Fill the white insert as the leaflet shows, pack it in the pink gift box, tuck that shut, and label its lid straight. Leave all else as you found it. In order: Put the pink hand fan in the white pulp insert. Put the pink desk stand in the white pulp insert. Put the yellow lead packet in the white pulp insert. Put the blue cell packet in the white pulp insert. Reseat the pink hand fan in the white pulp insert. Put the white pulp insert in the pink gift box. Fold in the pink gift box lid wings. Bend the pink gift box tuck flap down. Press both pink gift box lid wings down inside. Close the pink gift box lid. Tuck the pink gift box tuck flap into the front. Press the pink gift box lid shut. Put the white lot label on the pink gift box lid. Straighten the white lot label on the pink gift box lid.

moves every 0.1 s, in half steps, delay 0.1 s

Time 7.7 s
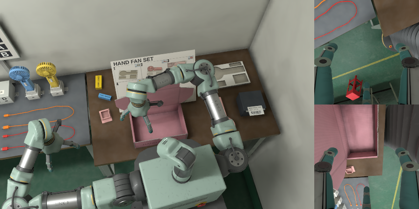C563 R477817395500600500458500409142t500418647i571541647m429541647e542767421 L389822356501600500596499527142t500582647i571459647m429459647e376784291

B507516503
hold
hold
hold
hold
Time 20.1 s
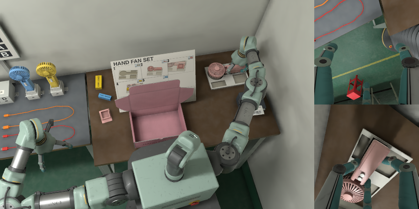C563 R610866494494599510517511402062t500475652i538526646m461526646e608797418 L385822356500600500596500528142t500582647i571459647m429459647e371785291

hold
hold
hold
R501508494
hold
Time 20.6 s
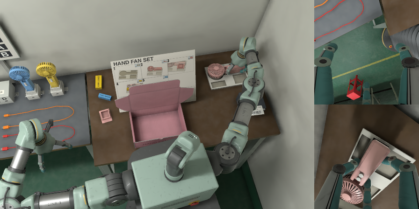C563 R609868494494599510516511402062t500474652i538525646m462525646e607798419 L385822356501600500596500528142t500582647i571459647m429459647e371785291

hold
hold
R502502496
R500498497
R502498499
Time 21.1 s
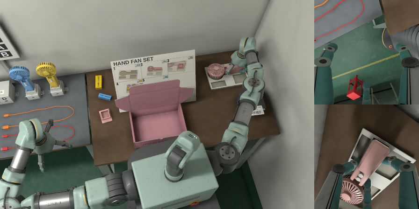C563 R609868494494599510516511402062t500474652i538525646m462525646e607798419 L385822356501600500596500528142t500582647i571459647m429459647e371785291

R500498500
R500500500
R500502500
R500502497
R499502496
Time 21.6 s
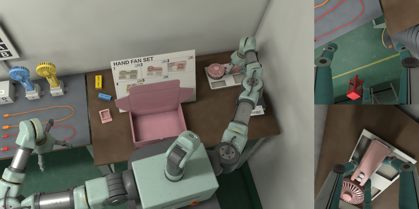C563 R609868495494599510516511402063t500474651i538526646m462526646e605799420 L385822356500600500596500528142t500582647i571459647m429459647e371785291

R501504494
hold
R501504494
hold
hold
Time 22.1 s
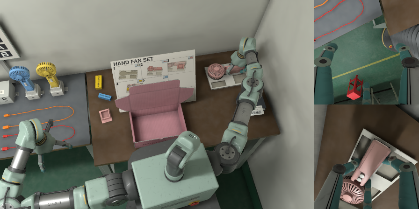C563 R609869495494599510516511402062t500475651i538526646m462527646e606799419 L385822356501600500596500528142t500582647i571459647m429459647e371785291

R500502497
hold
hold
hold
hold
R489500488499484498500
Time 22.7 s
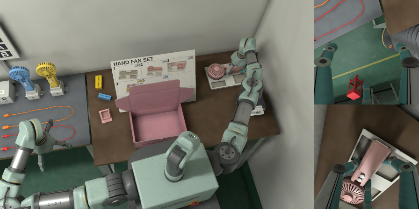C563 R609869495494599510516511402062t500475651i538526646m462527646e605799420 L385822356501600500596500528142t500582647i571459647m429459647e371785291

R477500482499470498500
R468498477500458500500
R461498474500454500500
R461498471500452500500
R460498470500450500500
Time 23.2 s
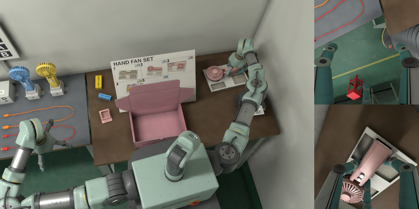C563 R606869493492599509534511407062t500475651i537528646m461525646e610798417 L385822356500600500596500528142t500582647i571459647m429459647e371785291

R462498469500450500500
R462498469500450500500
R462498466500452500500
R461498464500452500500
R461498461500452500500
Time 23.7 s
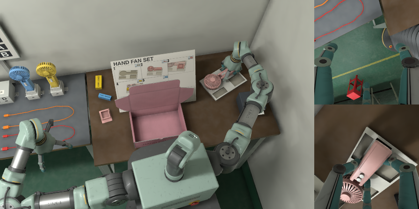C563 R598869487490599507563511423062t500475651i537528646m461525646e615797414 L385822356500600500596500528142t500582647i571459647m429459647e371785291

R459498458500452500500
R456498450498452501500
R455498446497456500500
R466498458499468498500
R481498474500482500500
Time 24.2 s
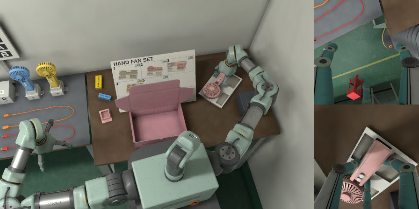C563 R589869478488599503584511447062t500475651i537528646m461525646e619795411 L385822356500600500596500528142t500582647i571459647m429459647e371785291

R492498489
hold
hold
hold
R487498472500488500500
R475498449500478500500
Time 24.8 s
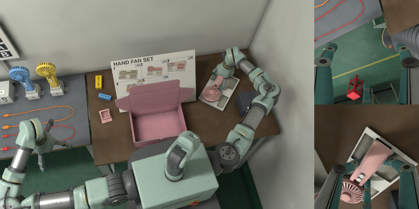C563 R587869475488599502588512453062t500475651i537528646m461525646e621795410 L385822356500600500596500528142t500582647i571459647m429459647e371785291

R463498430500476500500
R459498424500480500500
R456498420500490500500
R456498420499502498500
R459498421499518498500
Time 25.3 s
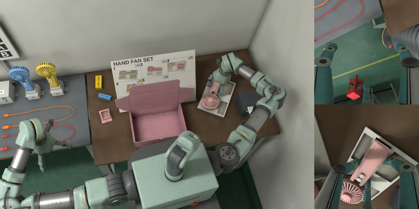C563 R580869464488599501593512464062t500475651i538527646m462526646e626794406 L385822356500600500596500528142t500582647i571459647m429459647e371785291

R465498422500530500500
R475498429500540500500
R484498437498544501500
R492498446498546501500
R499500451498548501500
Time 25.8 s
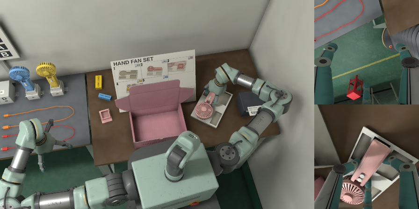C563 R574869448489599503582511444062t500475651i539526646m463527646e632795400 L385822356501600500596500528142t500582647i571459647m429459647e371784291

R503498453500548500500
R504498455500548500500
R507498452500548500500
R512498452500548500500
R515498449500550500500
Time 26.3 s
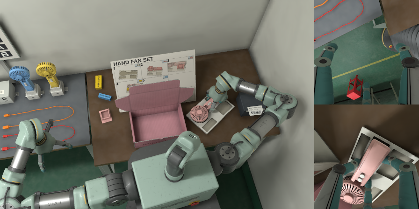C563 R574869440490599506563511423062t500475651i539525646m463528646e636796395 L385822356501600500596500528142t500582647i571459647m429459647e371784291

R516498451500550500500
R519500451500550500500
R519500451500548500500
R520498450500548500500
R517498453500546500500
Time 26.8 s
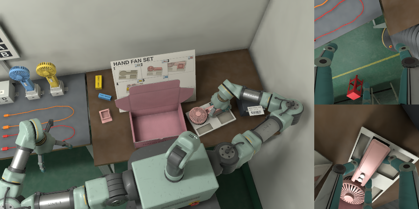C563 R578869429493599510531511406062t500475651i539525646m463528646e642796387 L385822356501600500596500528142t500582647i571459647m429459647e371784291

R514498465498534501500
hold
R504500492499508498500
hold
hold
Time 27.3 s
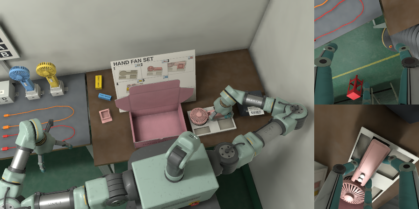C563 R580869424494599511513511402062t500475651i539525646m463528646e644796385 L385822356500600500596500528142t500582647i571459647m429459647e371784291

hold
Rt500505499i499498500m500496500
R502500496t500501500i500501500m500500501
R502500493t500499500i501501500m499501500
Rt500497499i503501500m497501500
R501500492t500496499i504502500m496502500
